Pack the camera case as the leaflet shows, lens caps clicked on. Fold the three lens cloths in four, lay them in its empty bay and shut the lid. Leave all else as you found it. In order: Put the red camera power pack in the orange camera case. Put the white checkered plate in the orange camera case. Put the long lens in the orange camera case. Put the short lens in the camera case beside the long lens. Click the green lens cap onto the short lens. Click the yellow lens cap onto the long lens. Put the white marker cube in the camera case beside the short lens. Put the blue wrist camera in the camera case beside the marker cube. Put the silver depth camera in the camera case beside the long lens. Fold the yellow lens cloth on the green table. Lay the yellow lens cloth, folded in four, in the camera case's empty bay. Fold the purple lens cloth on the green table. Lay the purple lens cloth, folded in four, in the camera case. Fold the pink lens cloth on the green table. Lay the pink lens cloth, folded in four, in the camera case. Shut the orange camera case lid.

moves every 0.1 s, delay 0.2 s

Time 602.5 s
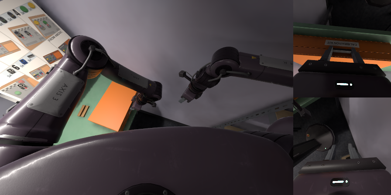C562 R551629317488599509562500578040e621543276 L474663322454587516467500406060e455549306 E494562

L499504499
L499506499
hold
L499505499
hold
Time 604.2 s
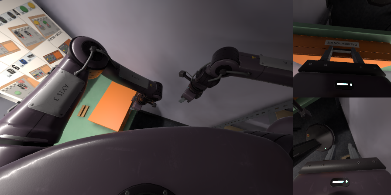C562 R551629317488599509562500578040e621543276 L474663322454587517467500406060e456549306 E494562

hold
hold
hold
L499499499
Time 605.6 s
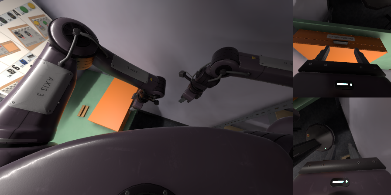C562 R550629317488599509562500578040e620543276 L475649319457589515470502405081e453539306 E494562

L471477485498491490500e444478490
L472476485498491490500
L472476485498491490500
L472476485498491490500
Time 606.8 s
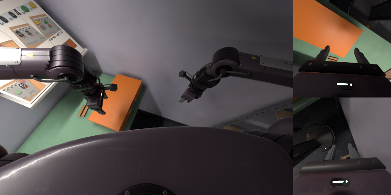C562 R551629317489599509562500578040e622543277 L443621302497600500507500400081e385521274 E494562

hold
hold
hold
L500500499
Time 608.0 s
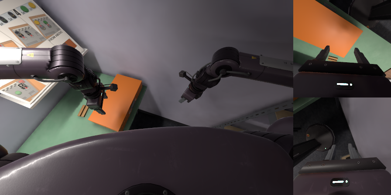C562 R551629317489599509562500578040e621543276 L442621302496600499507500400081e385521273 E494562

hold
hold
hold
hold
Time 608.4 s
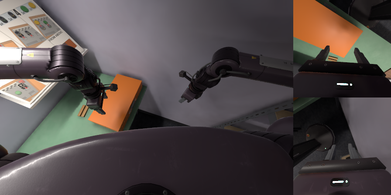C562 R551629317488599509562500578040e621543276 L442621302496600499507500400081e385521273 E494562

done
